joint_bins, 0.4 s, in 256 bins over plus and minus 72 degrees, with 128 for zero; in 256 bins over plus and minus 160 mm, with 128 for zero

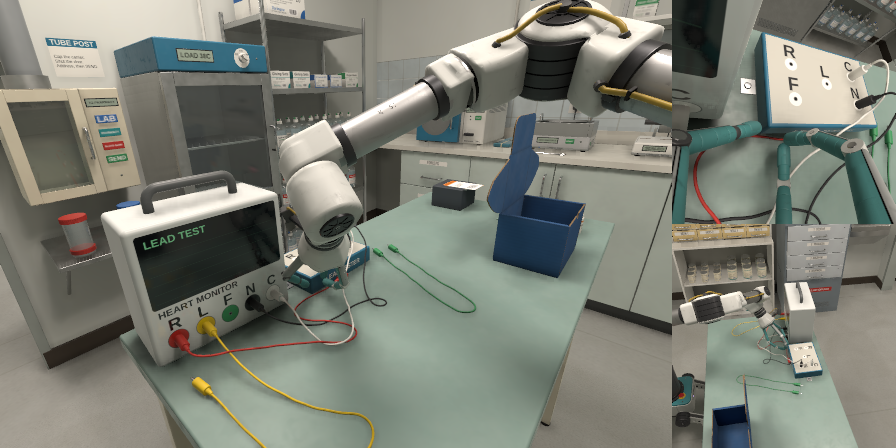R joints 126 21 -126 89 -106 76 7, 725 -174 40, 50 -43 -75, -51 -85 14, 20, tips 0 -36 199, 6 3 199, -6 3 200. Torso joints 219. Base. Camera 291 231 387, 65 -67 -36, -73 -68 -4

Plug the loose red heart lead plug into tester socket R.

122 130 132 128 123 130 129 29 128 128 128 128 128 128 128 128 128 128 128 128 128
